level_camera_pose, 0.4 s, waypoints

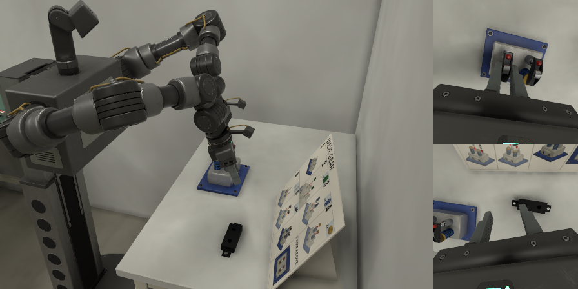R 54 648 944, 34 94 2, 6 0 -100, 50. L 34 692 1212, 23 97 -7, -29 0 -96, 16. Base. Camera 830, 0 50 87, 100 0 0
R514662486534594502506500400050 L509673553523597493471500404016 B500500500

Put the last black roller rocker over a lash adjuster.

R513662486 L509675553523597493469500405000
